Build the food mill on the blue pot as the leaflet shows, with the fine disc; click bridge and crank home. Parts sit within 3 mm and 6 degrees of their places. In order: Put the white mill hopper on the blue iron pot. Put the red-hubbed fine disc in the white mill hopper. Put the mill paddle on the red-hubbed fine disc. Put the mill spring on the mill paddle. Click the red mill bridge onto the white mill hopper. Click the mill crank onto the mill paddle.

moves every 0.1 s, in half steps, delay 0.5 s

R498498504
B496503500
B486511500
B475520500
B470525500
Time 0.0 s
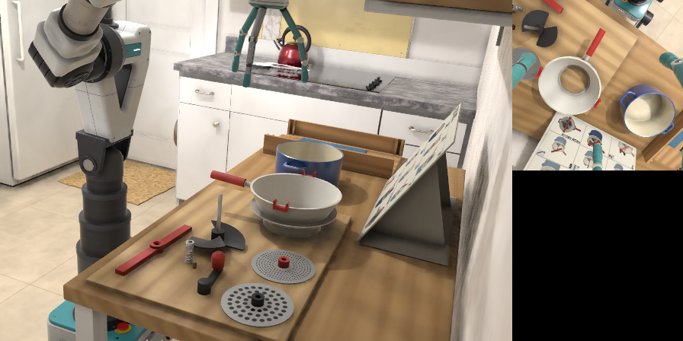C520 R507547536500600500535500594175t500404700i583548700m417548700e445491471

B474523500
B484513500
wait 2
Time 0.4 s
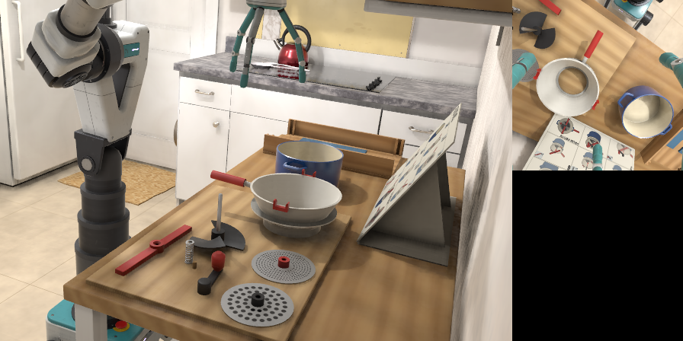C520 R505548538500600501535499594175t500404700i583548700m417548700e444491473

hold
hold
hold
R501498510
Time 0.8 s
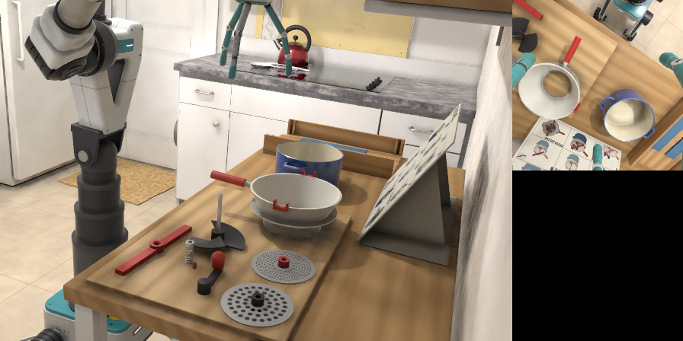C520 R499547553500600499534501594175t500404700i583548700m417548700e438490486

hold
hold
hold
hold
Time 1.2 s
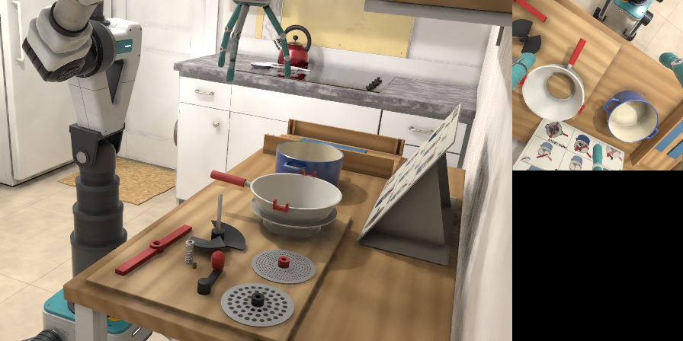C520 R498547548500600501535499594175t500404700i583548700m417548700e436491483

R498498502
Rt500497499i503502499m497502499
Rt500489494i510506494m490506494
Rt500480489i518510488m482510488
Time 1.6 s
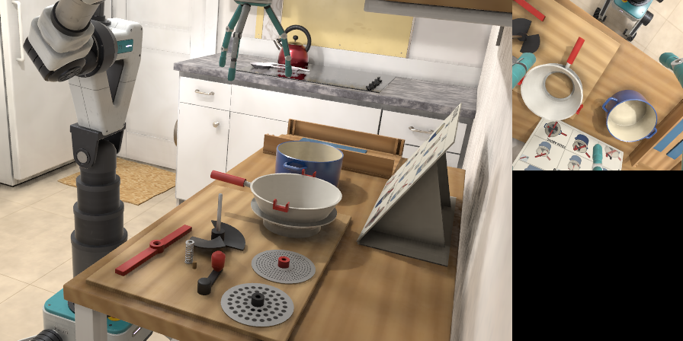C520 R499547550500600500535500594175t500404700i583548700m417548700e437491484

Rt500477486i520512485m480512485
Rt500483489i515509488m485509488
Rt500491494i508505493m492505493
hold
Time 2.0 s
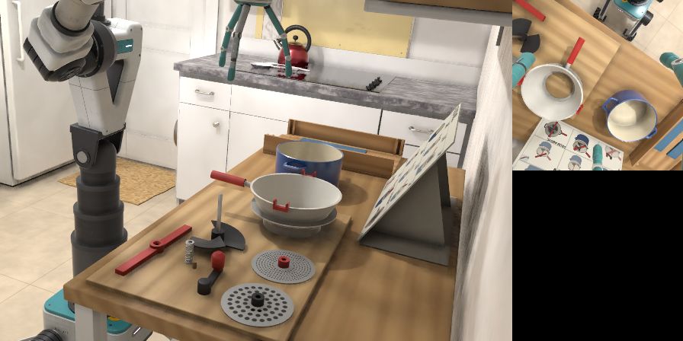C520 R499547549500600500535500594175t500402699i585549699m415549699e437491484

hold
hold
R506504500500502500500
R529524488502510500500
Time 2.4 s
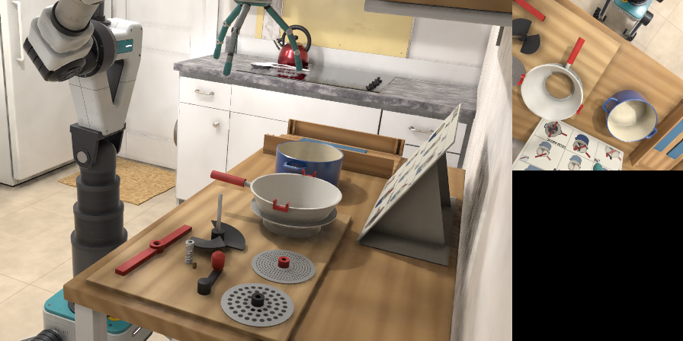C520 R499547549500600500535500594175t500377684i606561684m394561684e437491484

R566558465506524500500
R602602436506540500500
R624644407506552500500
R624676385502558500500
R607690376496556500500
R580678382492548501500
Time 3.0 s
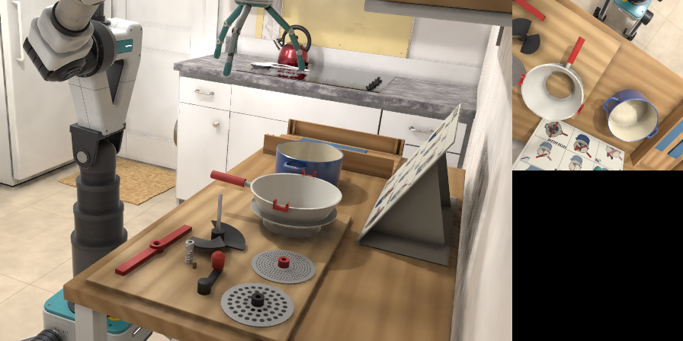C520 R500548549500600501536499593175t500375683i607562682m393562682e438492484

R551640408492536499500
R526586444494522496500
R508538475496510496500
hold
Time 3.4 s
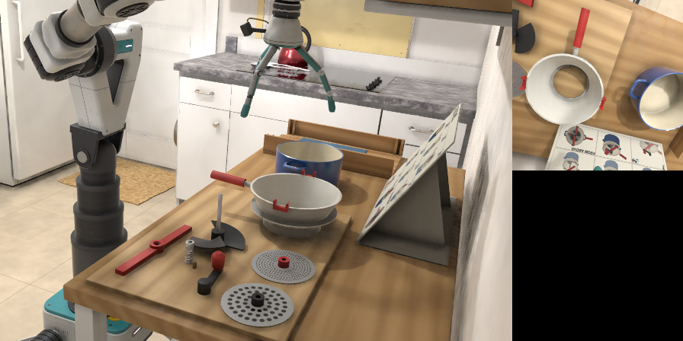C520 R519570535500600504560497580175t500375683i607562682m393562682e444505480

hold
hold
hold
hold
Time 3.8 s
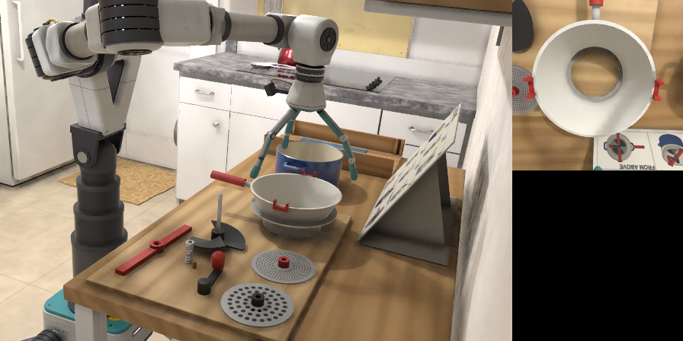C520 R530596517499600501577500564175t500375683i607562682m393562682e448519476

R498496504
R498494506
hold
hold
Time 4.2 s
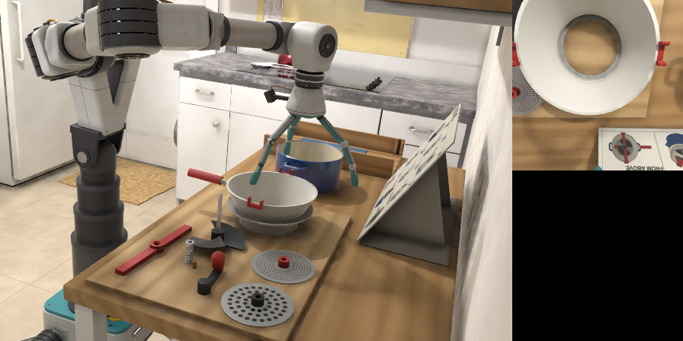C520 R531598516500600500578500563175t500375683i607562682m393562682e448519476

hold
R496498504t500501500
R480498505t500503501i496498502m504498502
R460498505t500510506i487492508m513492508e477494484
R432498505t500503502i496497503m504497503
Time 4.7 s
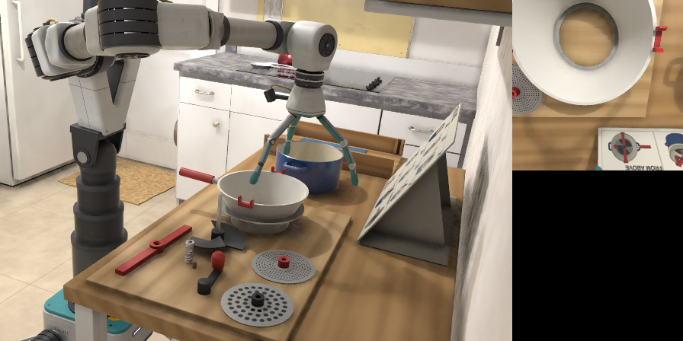C520 R531597517500600500578500563175t500375683i607562682m393562682e448519476

R414498506t500499499i503501498m497501498
R414498508
R430500507
R460498505500498502500i501501499m499501499
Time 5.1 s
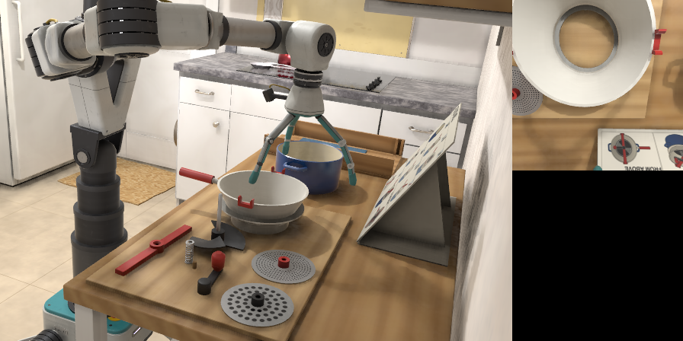C520 R529598517500600500578500563175t500377684i605561683m395561683e448519476

R482498505
hold
R498498504
hold
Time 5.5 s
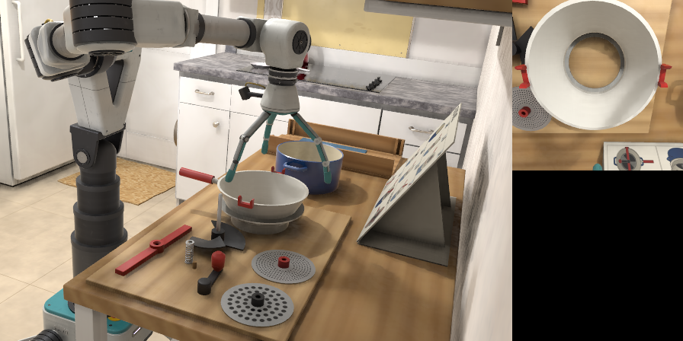C520 R516598518501600500578499563175t500378684i605560683m395560683e439518470

R498500502
R498510502
R498524502
R498544502500502500500e502516496
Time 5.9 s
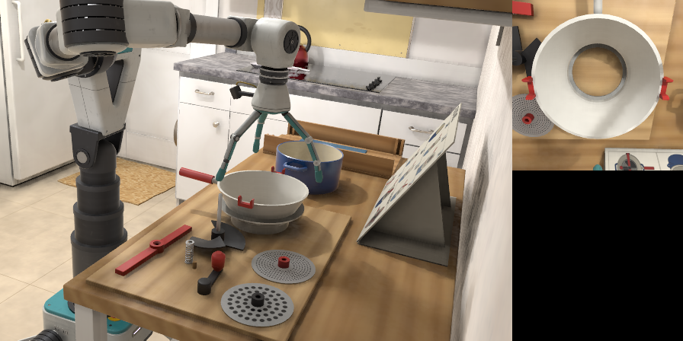C520 R512598518500600500577500563175t500379684i605561683m395561683e436518468

R498556502
R498554502
R498542502
R498528502
R498516502
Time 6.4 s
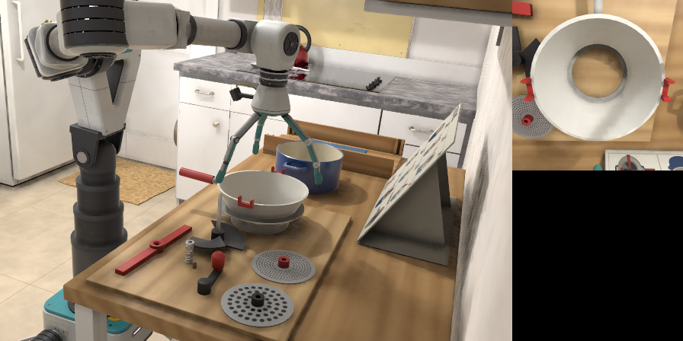C520 R512599518500600500577500563175t500379684i605561683m395561683e436519468

R498508504
hold
hold
Rt500503501i497498501m503498501
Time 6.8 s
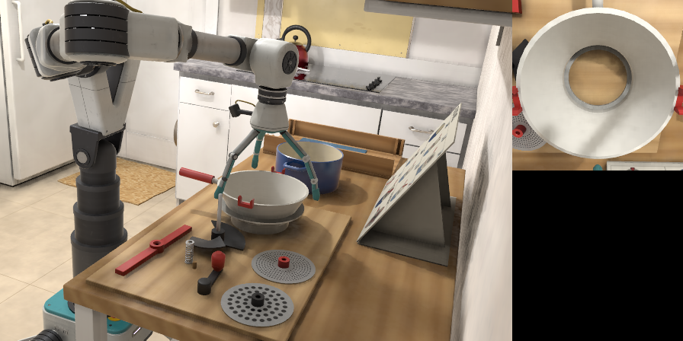C520 R512609518499600500578500563175t500379684i605561683m395561683e437523467

R500496502t500509505i492496506m508496506
Rt500513508i489494509m511494509
Rt500511508i490494509m510494509
Rt500511508i489493509m511493509
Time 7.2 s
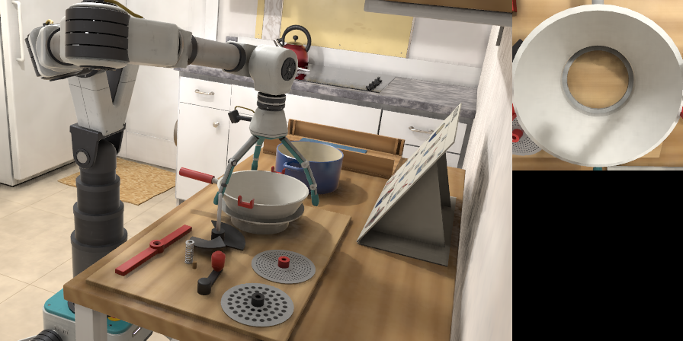C520 R512611518500600500578500563175t500379684i605561683m395561683e437524467

Rt500499499m501499500
Rt500509503i491495504m510494504
Rt500516505i481489506m520489507
R498498502t500524508i473485508m528485510
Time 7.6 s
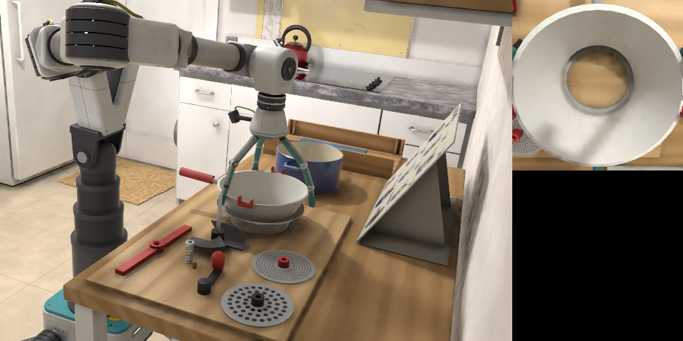C520 R512611518500600500578500563175t500389690i597556690m403556690e437524467

R498486502
R498470502
R500444502i475484509m527484510
R498420504t500520507e490466505
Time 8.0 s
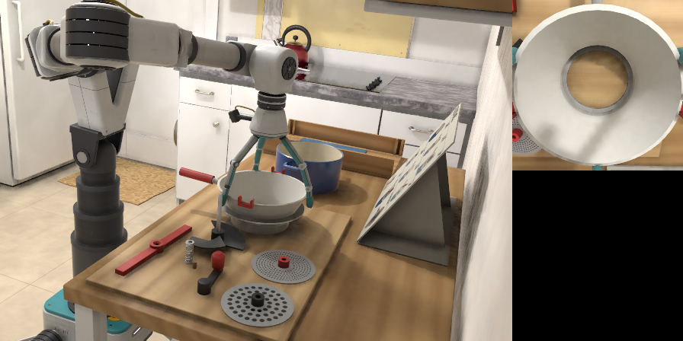C520 R512611518500600501578500563175t500390691i594554693m406554692e437524467

R498400504e488458507
R498392504e487452509
R498406504
R498430504
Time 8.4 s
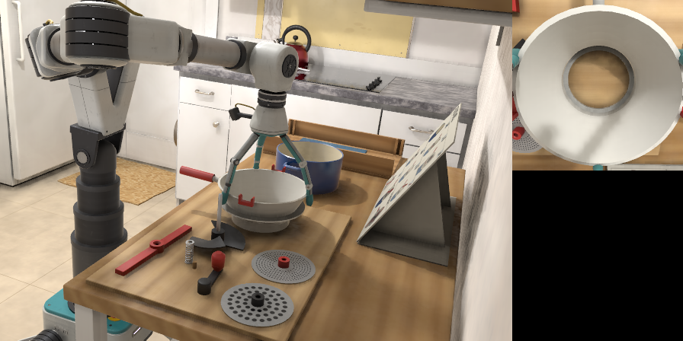C520 R512609518500600500578500563175t500393692i592555692m407554692e437523467

R500458502
R500478502
hold
hold
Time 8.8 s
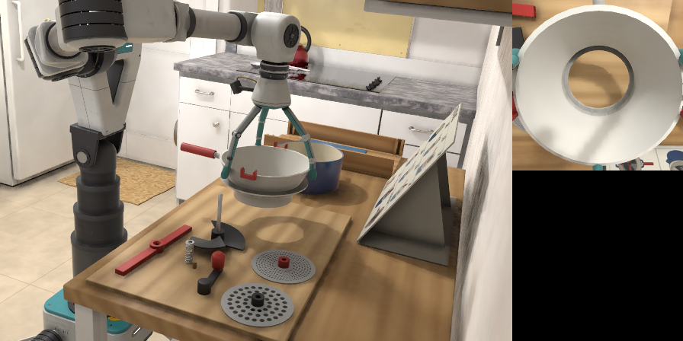C520 R512593518500600500578500563175t500393692i593554692m407554692e435517468

hold
R508494522500488500500
R517492543500476500500
R527490566500464500500
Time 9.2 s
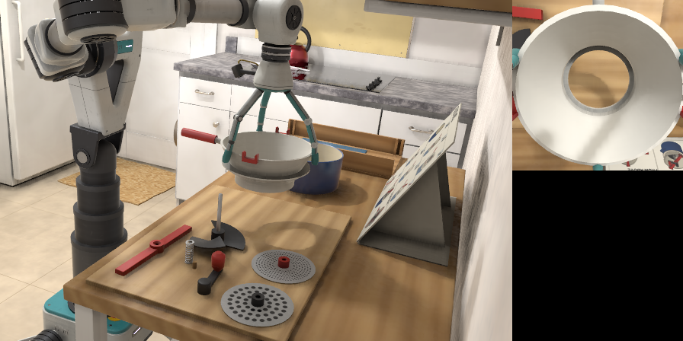C520 R512586518500600500578500563175t500393692i593554692m407554692e435513469

R534490578498456500500
R536490584500452500500e561496546
R538490585500452500500e560496548
R536490586500452500500e558496550
R536492586500452498500e558500552
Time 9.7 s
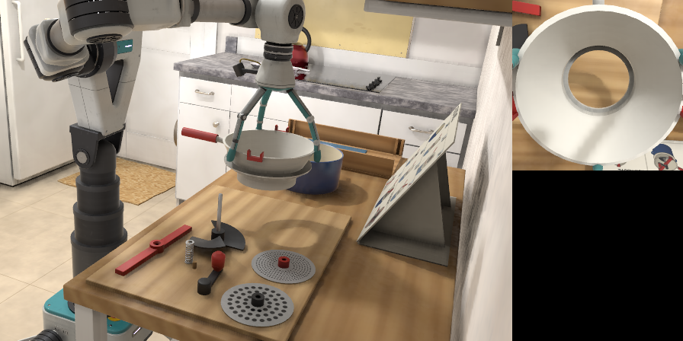C520 R514586522500600500572500569175t500393692i593554692m407554692e437513470

R536492586500452498500e556502554
R538494585500452498500
R538494585500452500500
R538494585500452500500
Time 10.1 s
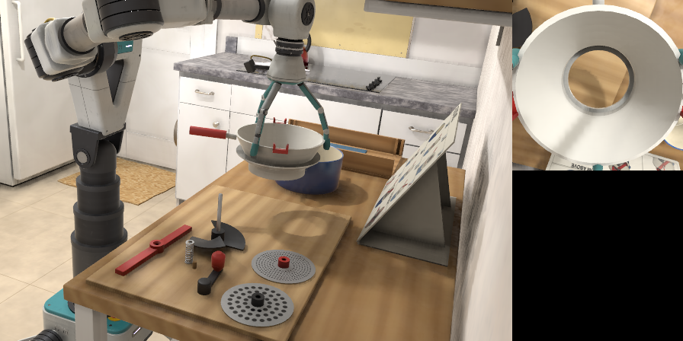C520 R521585535499600500551500586175t500393692i593554692m407554692e447512478

R536494586500452500500i476483509m527485510
R536494586500452500500e547506567
R536494586500452500500
R536492586500452498500
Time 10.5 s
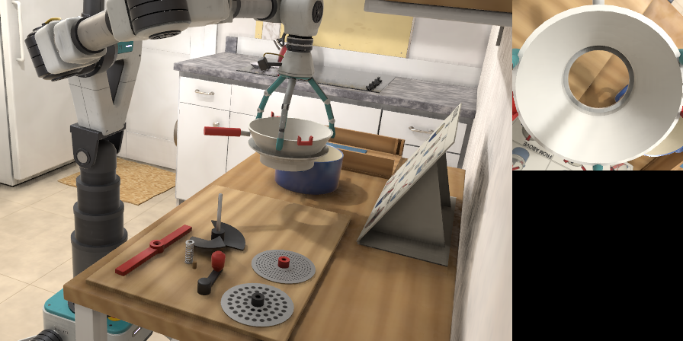C520 R528584550500600500524500597175t500393692i593554692m407554692e457512488

R536494586500452498500
R536494586500452498500
R536498586500454500500e540514585
R536502584500456500500e534514584
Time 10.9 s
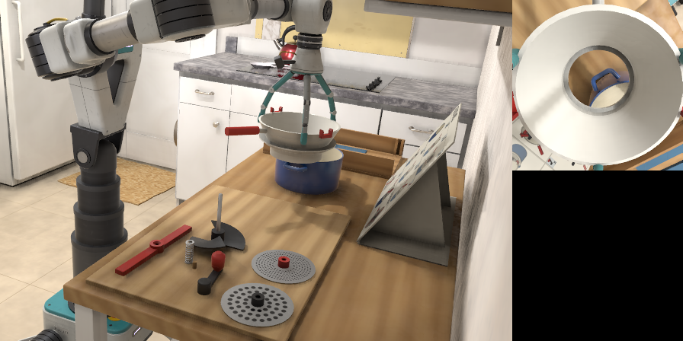C520 R534584564500600500495500600175t500393692i593554692m408555692e467513499

R527512566500466500500i474485509m526484509
R517518543500476498500
R505516520500488498500
hold
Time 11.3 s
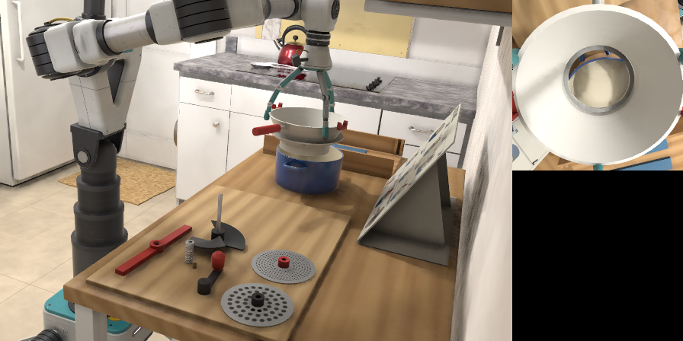C520 R541583578500600500466500594175t500393692i593554692m408555692e474515512

hold
R498496502
hold
R498498502498500500500
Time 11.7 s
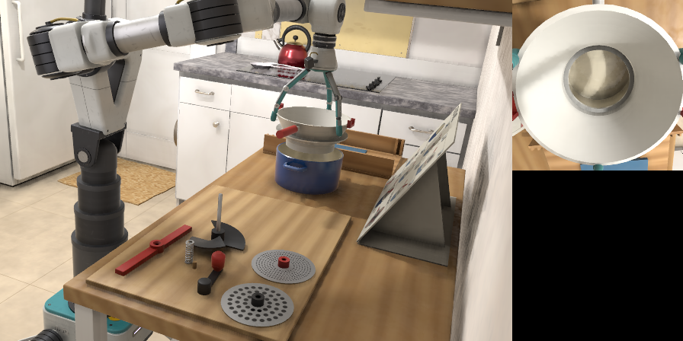C520 R546586589500600500448500586175t500393692i593554692m408554692e479518524

R498514502
R500530504
R500542504
R500542502
R498534502m525483509
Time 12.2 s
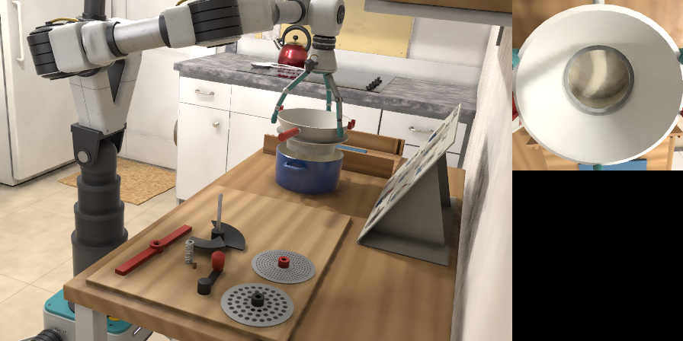C520 R546587589500600500447500585175t500393692i593554692m408554692e480519524

R498528502
R498522502
R498520502e502506502
hold
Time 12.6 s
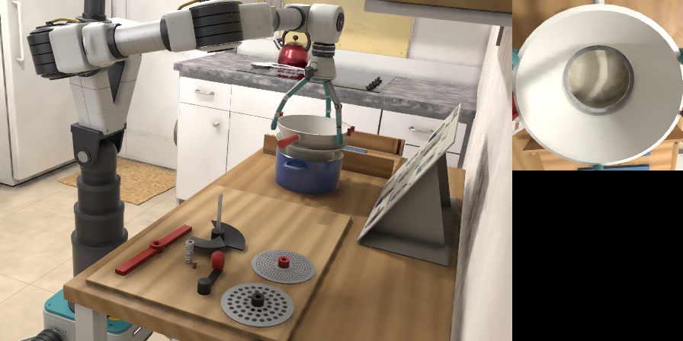C520 R546592589500600499447501585175t500393692i593554692m408554692e480521525

hold
R498498504
hold
hold
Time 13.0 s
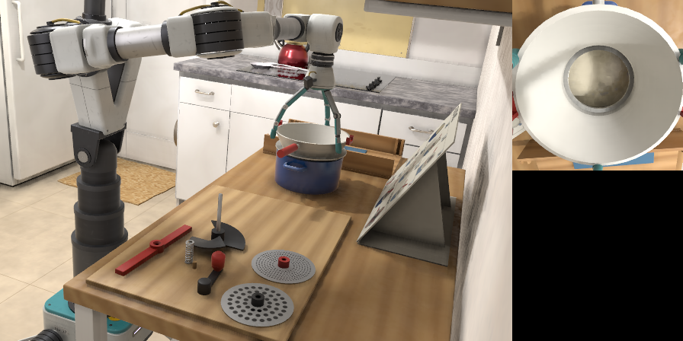C520 R546598589500600499447501585175t500393692i593554692m407554692e481524524

hold
R498498502t500515505i481488507m519489507
Rt500505502i494496503m506496503
Rt500499500i501500500m499500500
Rt500499499i501501499m499500499
Rt500499499i501501499m499500499
Rt500498498i501501498m499501498
Rt500494495i505503495m495503495
Rt500492495i507503494m493504494
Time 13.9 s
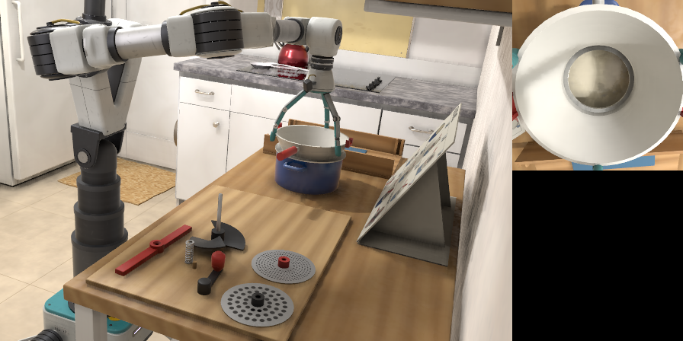C520 R546600589500600499447501585175t500391691i595555691m405555691e481524524

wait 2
R498496502
R498478502
R498456500t500503502i497498503m503498503
R497426490t500508506i492496507m508495507
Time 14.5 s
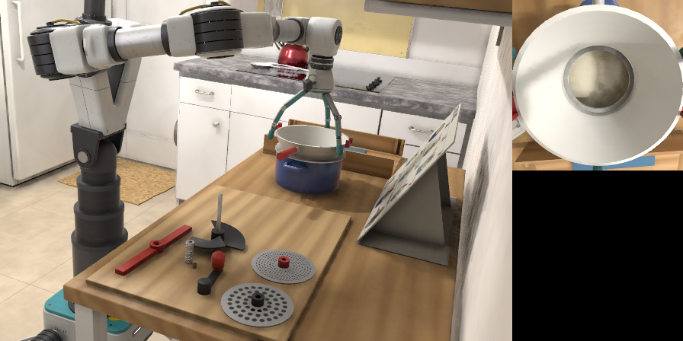C520 R546599589500600499447501585175t500385686i599558687m401557687e481524524

R492410475t500512508i489494509m511494509
R486424439t500513509i490494509m510494509e475464454
R479452405t500512508i490494508m510495508e466476424
R475478381t500511506i490494506m510494506e459488405
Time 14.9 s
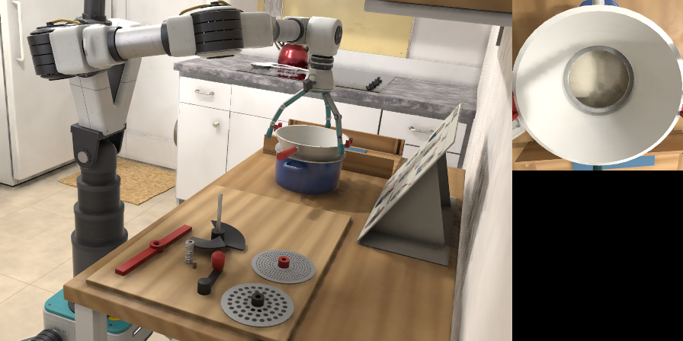C520 R546599589500600499447501585175t500382685i602559684m398559684e481524524

R473492372t500513503i488493504m512493504
R473496372t500513501i489494502m511494502
R473498372t500511500i491495501m509495501
R475498374t500512500i490494500m509495500e448512414
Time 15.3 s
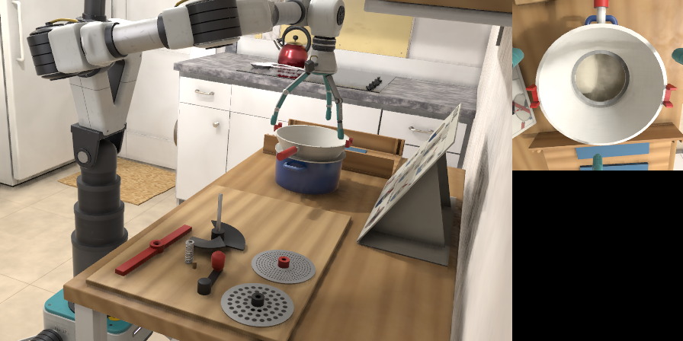C520 R545586584501600499447501585175t500394694i592553693m407553693e479518521

R475498372t500512500i490494500m510494500e444510418
R475498372t500512500i491495500m510494500e440508422
R473498372t500512500i490495500m510494500e443512428
R473502374t500512500i490495500m510494500e441514432
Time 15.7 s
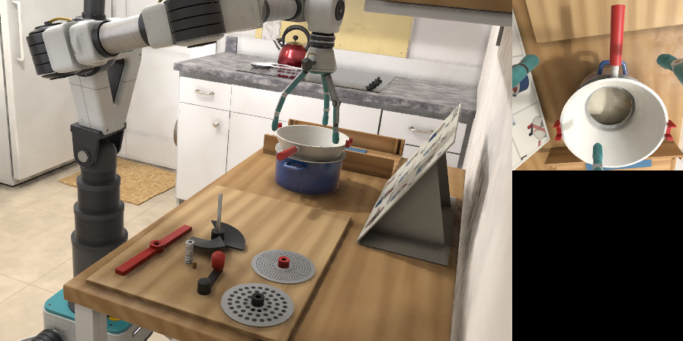C520 R541583563501600499447501585168t500411700i578545700m421545699e471517504

R473506374t500512500i491494500m510494500e441520436
R475510374t500512500i491494500m510494500e444520442
R473512374500500502500t500512500i490494500m510494500e442520446
R475512374t500512500i490495500m510494500e444518452
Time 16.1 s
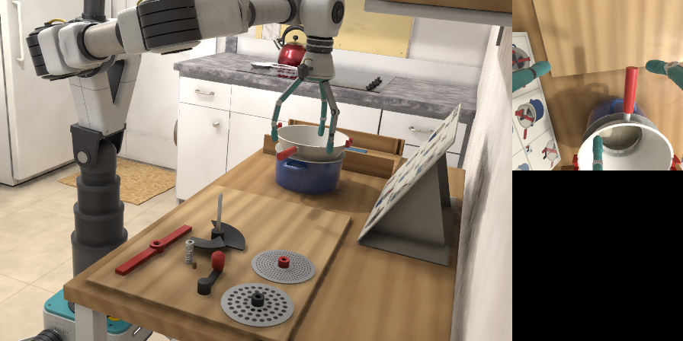C520 R537583540501600500447501585139t500426700i566538700m434539700e461519489

R475512374t500512500i490494500m510494500e445518456
R473512374t500512500i490494500m510494500
R475512372t500512500i490494500m510494500
R473514374t500512500i490494500m510494500
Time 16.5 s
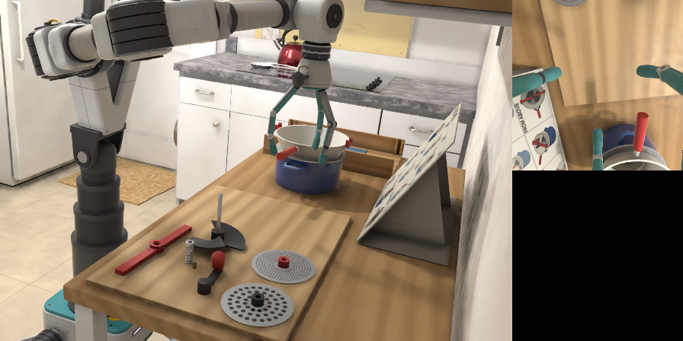C520 R533584518500600500447501585110t500441700i555531700m446531700e451521477

R475520379t500512500i489494500m511494500e460524471
R479536403t500512500i489494500m511494500e468522478
R485550431t500505500i489494500m511494500
R491564463i498499499m502499499
